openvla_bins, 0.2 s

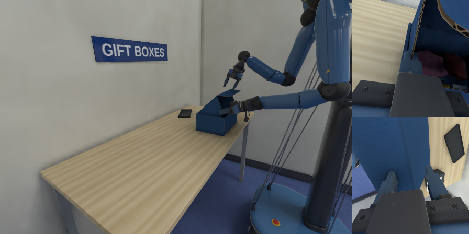R 384 -214 1184, -29 82 50, -77 -50 38, 58. L 295 -32 1062, -76 21 61, 55 -30 78, 2. Base. Camera 471, -4 -95 -31

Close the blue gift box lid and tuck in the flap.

128 128 128 128 128 128 158 128 128 128 128 128 128 12 128 128 128
